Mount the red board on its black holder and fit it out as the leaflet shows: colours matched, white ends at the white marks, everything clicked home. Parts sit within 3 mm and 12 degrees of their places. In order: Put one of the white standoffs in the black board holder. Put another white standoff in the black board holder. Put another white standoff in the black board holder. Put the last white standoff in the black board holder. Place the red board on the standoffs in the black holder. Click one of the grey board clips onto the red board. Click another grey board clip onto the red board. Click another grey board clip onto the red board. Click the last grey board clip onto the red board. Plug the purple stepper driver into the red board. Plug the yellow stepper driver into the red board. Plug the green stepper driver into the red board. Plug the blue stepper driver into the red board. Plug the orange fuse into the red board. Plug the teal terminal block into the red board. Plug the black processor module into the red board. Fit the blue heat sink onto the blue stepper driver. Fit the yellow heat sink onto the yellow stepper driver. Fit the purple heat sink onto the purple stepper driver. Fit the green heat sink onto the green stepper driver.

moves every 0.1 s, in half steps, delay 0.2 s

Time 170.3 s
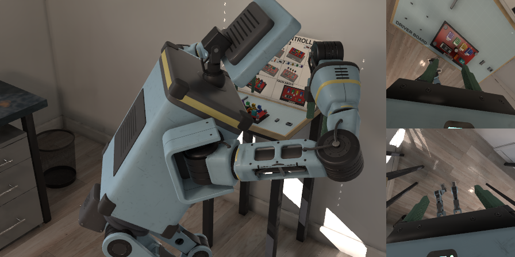C528 R588664554500600499512499401110e584645487 L552701703501600501596499473057e482676722

L491486480498542501531
L494496487498522501500
hold
L500500500500500500500
hold
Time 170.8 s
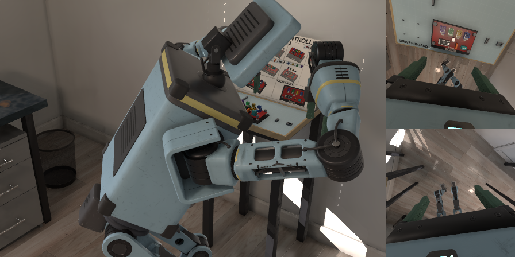C528 R588664554500600499512499401110e584645487 L550697699501600500579499439110e483674723

hold
hold
hold
hold
hold
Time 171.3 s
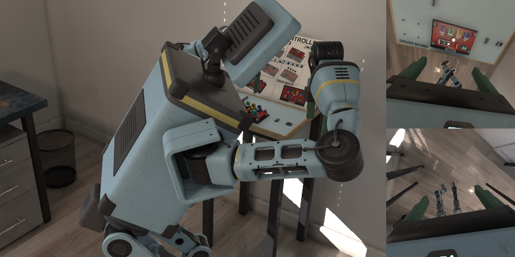C528 R588664554500600499512499401110e584645487 L550697699501600500579499439110e483674723

hold
hold
